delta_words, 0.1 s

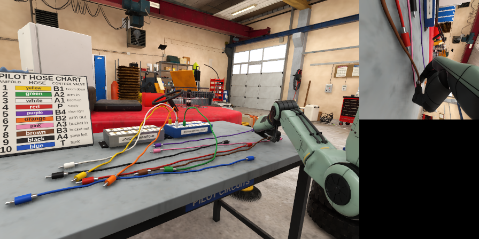R 442 225 831, 63 64 44, -54 -5 84, 1, tips 23 40 129, 24 70 131, 8 52 78, -13 49 70. Camera 1100, 1 18 98, 100 -4 0

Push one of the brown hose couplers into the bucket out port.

R left 34 up 20 away 14 tipnear 2 cw 2 tipleft 7 close 1t501512494i503487493m500500498r500501497
